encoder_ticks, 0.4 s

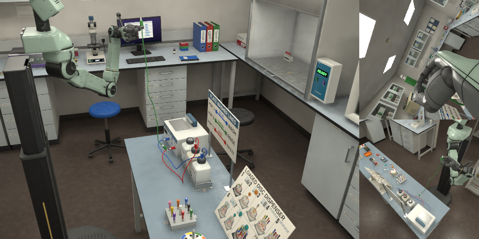R joints -47 49 113 -118 -90 116, 521 127 816, 83 -52 22, -52 -85 -5, 0, tips 22 45 129, 25 63 131, 9 54 76, -13 52 67. Torso joints 825. Base. Camera 160 -1668 1208, 27 84 -46, 95 -30 1
1508,2602,3338,705,1023,3367,0,22,45,129,25,63,131,9,54,76,-13,52,67,825,0,0,2048

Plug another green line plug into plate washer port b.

1416,2562,3248,658,932,3455,0,24,61,120,28,49,122,9,54,76,-13,52,67,825,0,0,2048
